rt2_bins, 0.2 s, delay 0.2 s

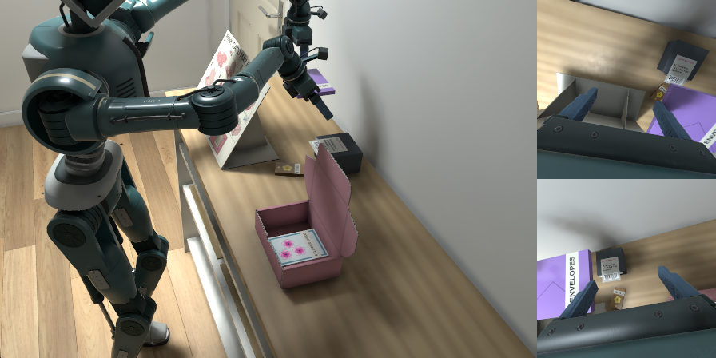R 598 76 283, 56 21 -80, 34 -94 -1, 105. L 540 338 278, -1 1 -100, 35 -94 -2, 97. Base. Camera 464 -1152 989, 1 79 -62, 100 2 4

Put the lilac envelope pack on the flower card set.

0 114 97 135 128 128 128 7 113 98 135 129 128 127 22 128 128 128
